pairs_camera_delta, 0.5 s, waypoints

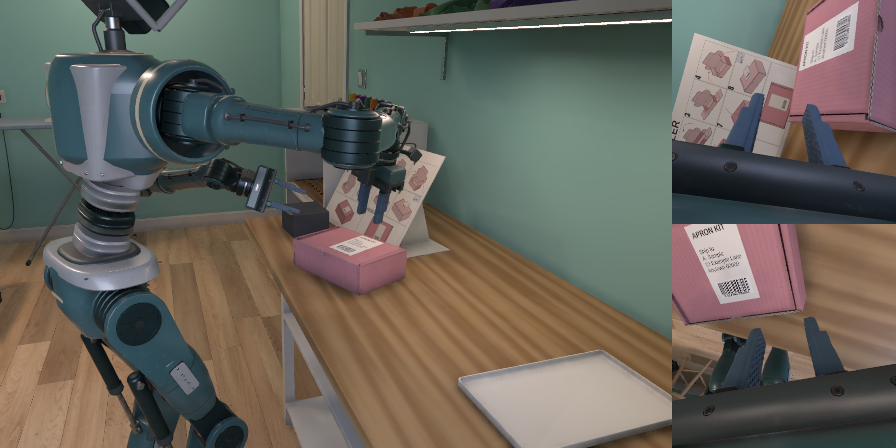R 74 -24 1175, -15 88 44, 66 43 -62, 40. L -94 -57 1360, 94 31 10, -32 95 2, 40. Base. Camera 530, 1 -95 -31

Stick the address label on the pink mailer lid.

R: position x=+8 y=-2 z=-15 rotation rx=-0.1 ry=-0.4 rz=+0.2 | L: position x=+0 y=+0 z=+0 | base forward=+0 left=+0 turn_left=+0.0
